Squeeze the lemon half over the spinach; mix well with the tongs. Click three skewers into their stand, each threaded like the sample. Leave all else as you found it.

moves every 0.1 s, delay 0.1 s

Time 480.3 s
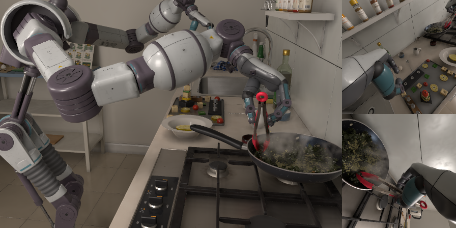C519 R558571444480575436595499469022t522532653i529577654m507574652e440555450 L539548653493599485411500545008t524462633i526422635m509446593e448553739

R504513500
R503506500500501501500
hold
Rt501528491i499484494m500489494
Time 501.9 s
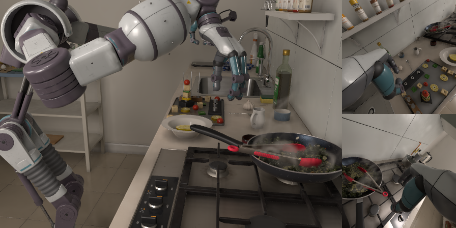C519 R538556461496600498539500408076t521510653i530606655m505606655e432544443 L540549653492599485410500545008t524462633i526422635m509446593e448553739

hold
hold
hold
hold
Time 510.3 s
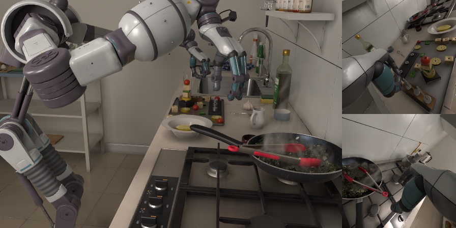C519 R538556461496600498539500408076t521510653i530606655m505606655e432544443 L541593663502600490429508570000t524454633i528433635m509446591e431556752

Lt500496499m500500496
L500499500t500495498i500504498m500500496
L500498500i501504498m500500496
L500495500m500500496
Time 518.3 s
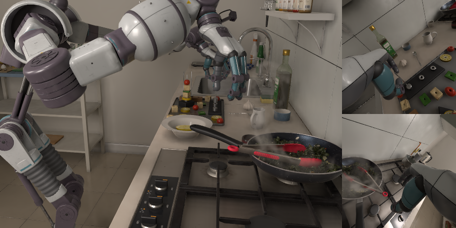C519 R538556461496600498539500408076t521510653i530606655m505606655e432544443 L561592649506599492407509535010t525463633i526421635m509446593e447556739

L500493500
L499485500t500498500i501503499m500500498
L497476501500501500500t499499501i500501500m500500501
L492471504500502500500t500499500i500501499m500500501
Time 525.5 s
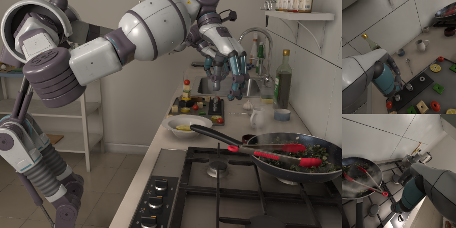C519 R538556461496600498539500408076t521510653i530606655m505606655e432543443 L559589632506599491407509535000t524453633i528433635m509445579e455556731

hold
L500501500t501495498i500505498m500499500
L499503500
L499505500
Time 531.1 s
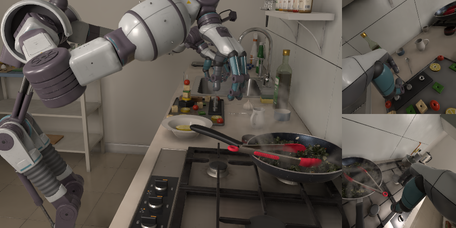C519 R538556461496600498539500408076t521510653i530606655m505606655e432544443 L558590632506599491407509535009t524462633i526421635m509446593e454556731

hold
hold
L500493500t500499500i500501500
L499485501t500497499i500503499m500500497
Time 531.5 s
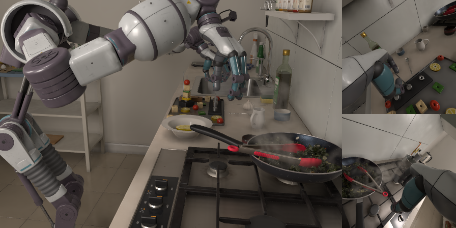C519 R538556461496600498539500408076t521510653i530606655m505606655e432544443 L558591632506599491407509535009t524462633i526421635m509446593e454556731

L495478505t500499500i500501500m500499500
L488476511m500500501
L478480520e484488521
L470487528e475490529
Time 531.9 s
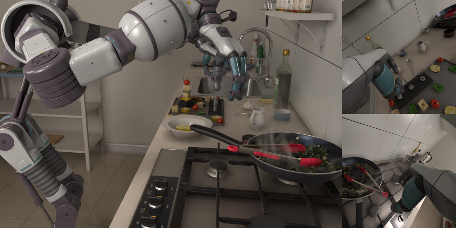C519 R539556461496600498539500408076t521510653i530606655m505606655e432543443 L555581635506599491407509535007t524461633i526422635m509446593e451552736

L462495534e465494534
L458500538
L457501539
L457504538
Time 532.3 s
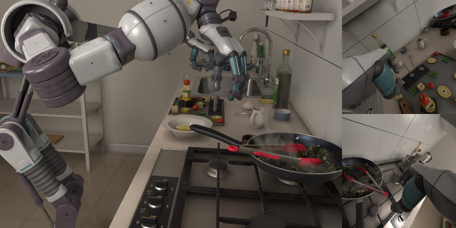C519 R539555461497600498539500408076t521510653i530606655m505606655e432543443 L539579650507599491407510535007t524461633i526422635m509446593e434550751

R500500500 L461503535
L466503531
L475502523
L484502515e481492511
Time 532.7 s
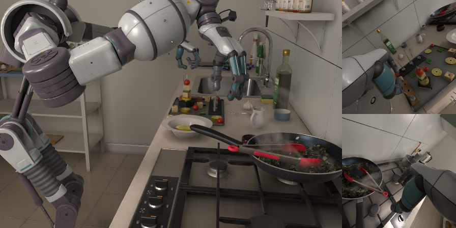C519 R538556461497600498539500408076t521510653i530606655m505606655e432543443 L523580664507599491407510535007t524461633i526422635m509446593e417549762

L493501507
hold
hold
hold
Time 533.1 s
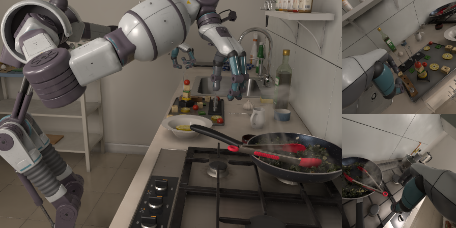C519 R538556461496600498539500408076t521510653i530606655m505606655e432544443 L520581666507599491407509535007t524461633i526422635m509446593e414547763

L501511501501500500500
L501521501
L501526500
L501523500t500499500i500501500
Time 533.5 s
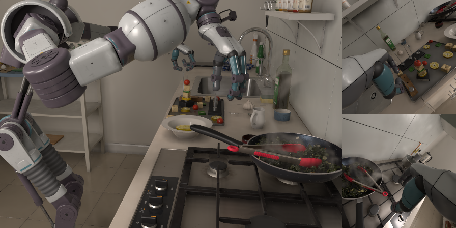C519 R538556461496600498539500408076t521510653i530606655m505606655e432544443 L521586666506599492407509535007t524461633i526422635m509446593e414550763

L500517500t500496500i500505500
L500509500
Lt500496500i501505500
Lt500497500i501505500
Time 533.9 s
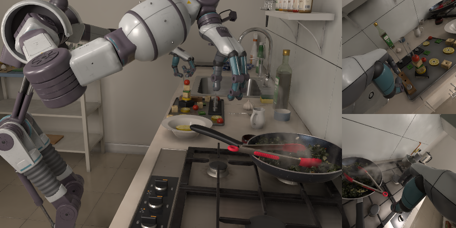C519 R538556461496600498539500408076t521510653i530606655m505606655e432544443 L521592666506599492407509535002t524458633i527426635m509446593e413552763

Lt500497500i501505500
Lt500497500i500505500
Lt500496500i500504500
Lt500499500i500503500
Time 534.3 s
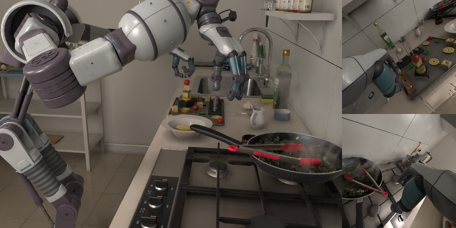C519 R538556461496600498539500408076t521510653i530606655m505606655e432544443 L521592666506599492407509535000t524454633i527432635m509446593e413552763

Lt500499499i500501499m500500499
Lt501498498i501502498m500501496
Lt501497498i501503498
Lt501496498i501503498m500500496
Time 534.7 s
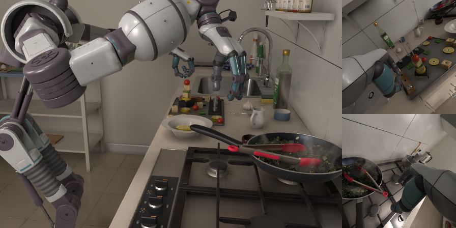C519 R538556461496600498539500408076t521510653i530606655m505606655e432544443 L521592666506599492407509535000t524454633i528433635m509446591e413552763

L500498500t500496498i500504498m500500496
L500495500m500500496
L500491500m500500496
L499485500m500500496
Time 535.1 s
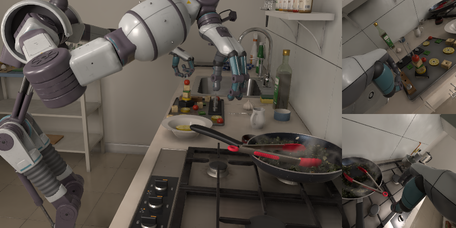C519 R538556461496600498539500408076t521510653i530606655m505606655e432544443 L521591667506599492407509535000t524453633i528434635m509446586e413551763

L500478500m500500496
L501472499
L502469497m500499497e509486498
L505469493
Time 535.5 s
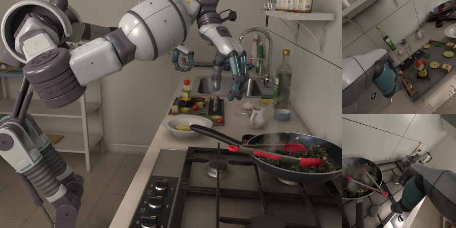C519 R538556461496600498539500408076t521510653i530606655m505606655e432544443 L521581666507599492407509535000t524453633i528434635m509446581e415547763

L508471488
L512478482500500501500m500499499
L516483477
L520490470
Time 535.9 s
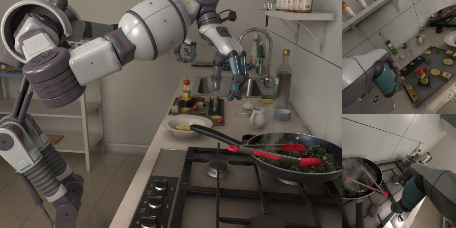C519 R538556461496600498539500408076t521510653i530606655m505606655e432544443 L525570660506599492407508535000t524453633i528434635m509445579e425545758

L523495466
L524499463e538501473
L525502462e537500472
L526502460e536501470
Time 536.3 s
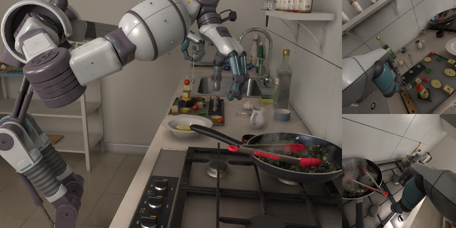C519 R538556461496600498539500408076t521510653i530606655m505606655e432544443 L535569646505600492407508535000t524453633i528434635m509445579e441545747

L526502460
L525502461
L525504463
L523504466
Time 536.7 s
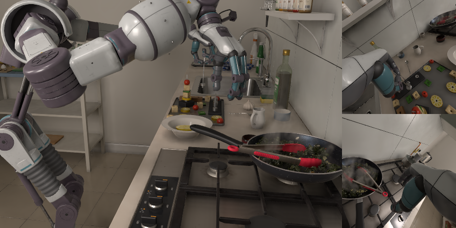C519 R538556461496600498539500408076t521510653i530606655m505606655e432544443 L545570629505600492407507535000t524453633i528434635m509445579e456547733

L520505470e521501474
L516507476e516501479
L512508482e511503484
L508510488e506505490
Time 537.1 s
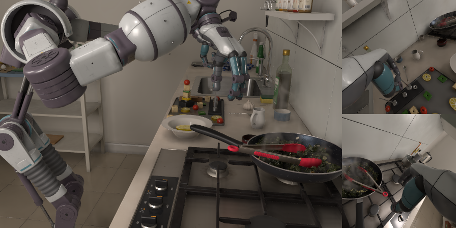C519 R539556461496600498539500408076t521510653i530606655m505606655e432544443 L554572617505600492407507535000t524453633i528434635m509445579e463547723

L504509492
L502508497
L501506499
L500504500
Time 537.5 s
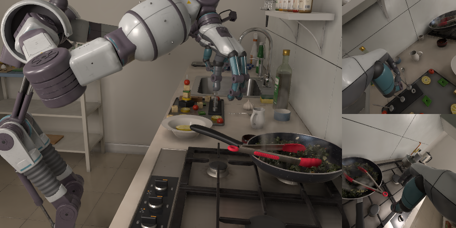C519 R538556461496600498539500408076t521510653i530606655m505606655e432544443 L555576614506600492407508535000t524453633i528434635m509445579e464549721

L500503500
hold
hold
hold
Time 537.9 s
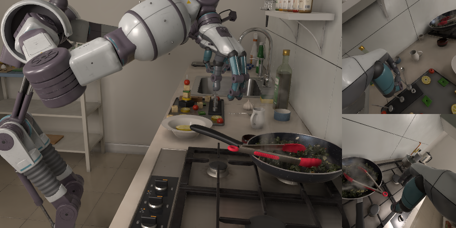C519 R538556461496600498539500408076t521510653i530606655m505606655e432544443 L556577614506600492407508535000t524453633i528434635m509445579e464550721

L500501500
L500504501
L500508501
L500511500
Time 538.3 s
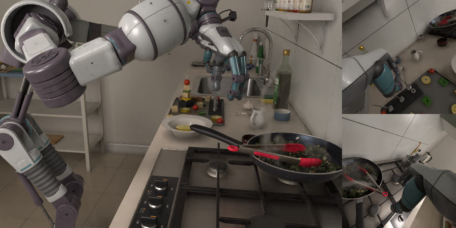C519 R538556461496600498539500408076t521510653i530606655m505606655e432544443 L556578615506600492407508535000t524453633i528434635m509445579e463551721

L501513500
L501514500
L501513500
L500513500
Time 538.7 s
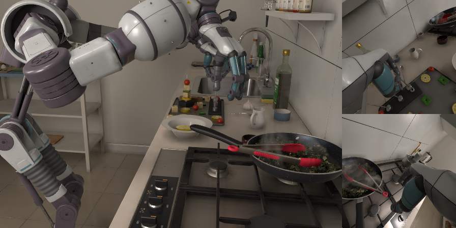C519 R538556461496600498539500408076t521510653i530606655m505606655e432544443 L556583615506600492407508535000t524453633i528434635m509445579e463553721

L500511500
L500509500
L500506500
L500504500
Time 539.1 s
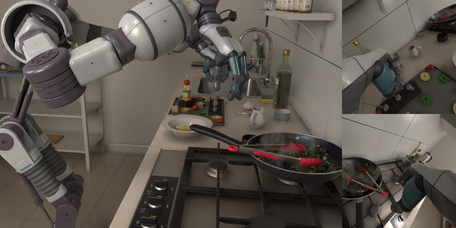C519 R538556461496600498539500408076t521510653i530606655m505606655e432544443 L556588615506600492407508535000t524453633i528434635m509445579e462556721

hold
Lt502496499
hold
hold
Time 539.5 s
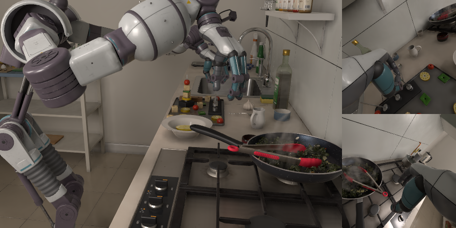C519 R538556461496600498539500408076t521510653i530606655m505606655e432544443 L556589615506600492407508535000t524453633i528434635m509445579e462556721

L500502500t501495498i501505498
L500504500
L500505499i501506497
L500505499t501494497e500499501
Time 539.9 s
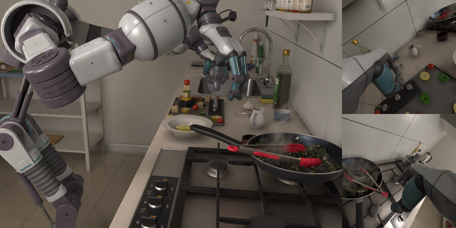C519 R538556461496600498539500408076t521510653i530606655m505606655e432544443 L556590615506600492407508535000t524453633i528434635m509445579e462557721

L499505500
L499504500
L500503500
hold
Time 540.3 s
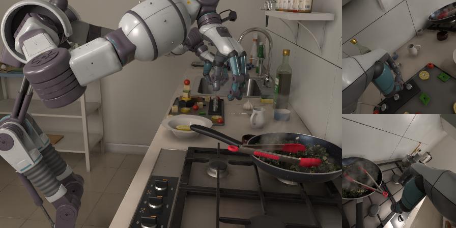C519 R538556461496600498539500408076t521510653i530606655m505606655e432544443 L556591614506600492407508535000t524453633i528434635m509445579e462557721

hold
hold
hold
L500503500
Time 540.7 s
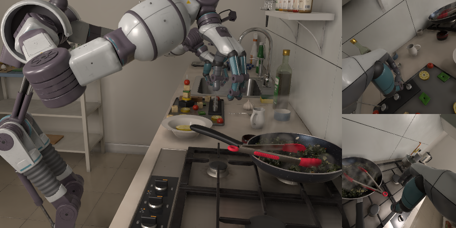C519 R538556461496600498539500408076t521510653i530606655m505606655e432544443 L556592614506600492407508535000t524453633i528434635m509445579e462557721

hold
hold
L501501500
L501499500
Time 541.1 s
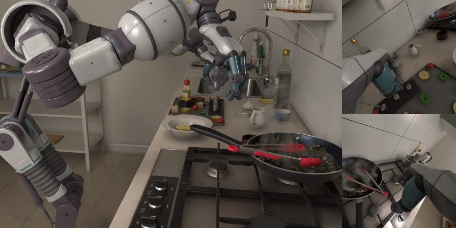C519 R538556461496600498539500408076t521510653i530606655m505606655e432544443 L556592614506600492407508535000t524453633i528434635m509445579e462557721

L501498500
L501497500
L500497500
hold
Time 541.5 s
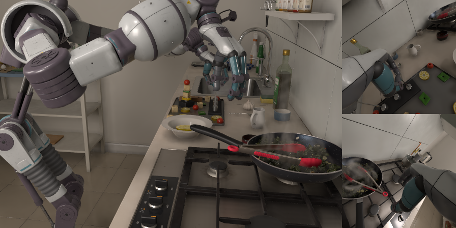C519 R538556461496600498539500408076t521510653i530606655m505606655e432544443 L556591614506600492407508535000t524453633i528434635m509445579e462557721

hold
Lt501495498i501504498
Lt500498499i500501499
Lt500501500i500499500
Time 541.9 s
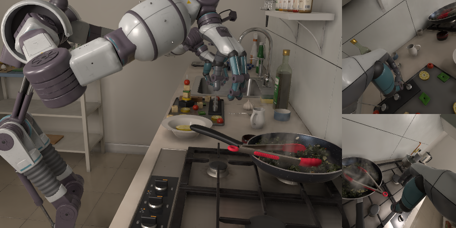C519 R538556461496600498539500408076t521510653i530606655m505606655e432544443 L556591614506600492407508535000t524454633i528434635m509445579e462557721

hold
L500500500i500499500
Lt500501499
Lt500503499i499497499
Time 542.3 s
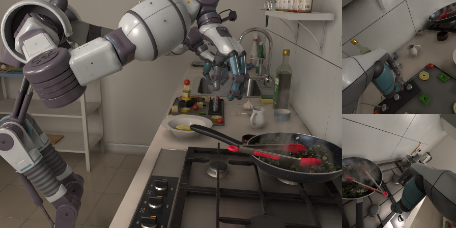C519 R538556461496600498539500408076t521510653i530606655m505606655e432544443 L556591614506600492407508535000t524455634i528433635m509445579e462557721

Lt500508500i499491499m500501504
Lt500509500i499489500m500501508
Lt500505501m500502509
Lt500501500m500500508
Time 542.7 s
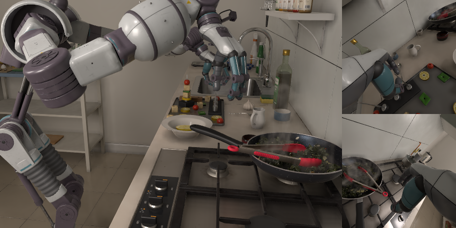C519 R538556461496600498539500408076t521510653i530606655m505606655e432544443 L556591614506600492407508535009t524463633i527423635m509446585e462557721

Lt500499500m500500506
hold
hold
L500501500
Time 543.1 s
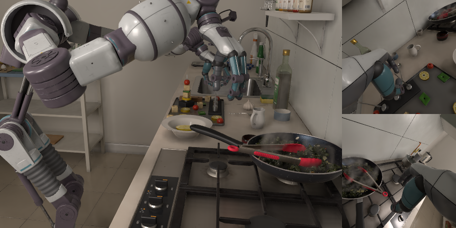C519 R538556461496600498539500408076t521510653i530606655m505606655e432544443 L556591614506600492407508535009t524463633i526421635m509446592e462557721

hold
hold
Lm500499501
hold
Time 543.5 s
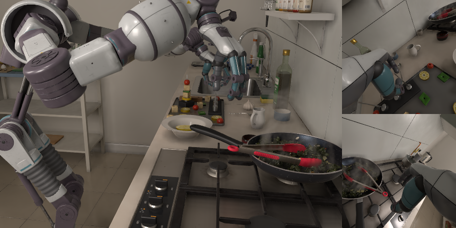C519 R538556461496600498539500408076t521510653i530606655m505606655e432544443 L556591614506600492407508535009t524463633i526421635m509446592e462557721

L500499500
L500492500
L500484500
L500472500
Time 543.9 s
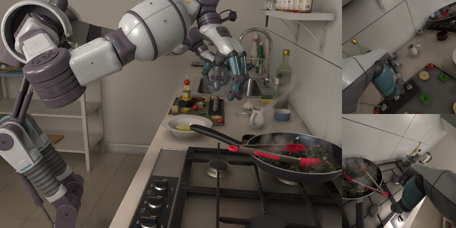C519 R538556461496600498539500408076t521510653i530606655m505606655e432544443 L556590614506600492407508535009t524463633i526421635m509445593e462556721

L500465500
L500468500e505481500
L500479500
L500489500
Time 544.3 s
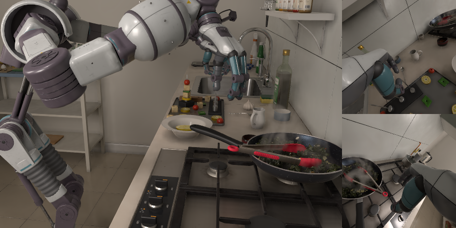C519 R538556461496600498539500408076t521510653i530606655m505606655e432544443 L556576614506599492407509535009t524463633i526421635m509445593e464549721

hold
hold
hold
Lt500501502i499498503
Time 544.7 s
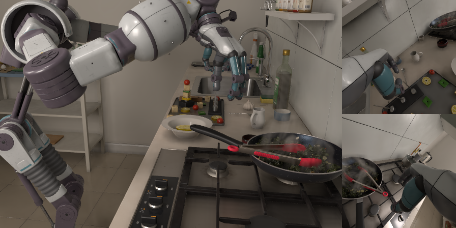C519 R538556461496600498539500408076t521510653i530606655m505606655e432544443 L556575614506600492407508535009t524463633i526421635m509445593e464548721

Lt500508509i497488512
Lt500525519i495470519
Lt498542517i496459514
Lt499538509i499466504
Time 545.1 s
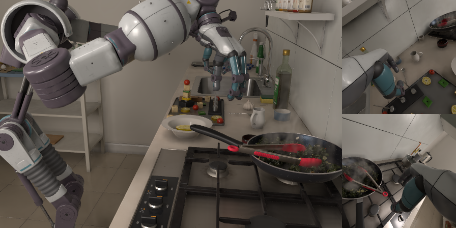C519 R538556461496600498539500408076t521510653i530606655m505606655e432544443 L556575614506600492407508535027t524472644i523406649m509445593e464548721

Lt499524501i501484499
Lt499510498i501493498
Lt499505499
hold
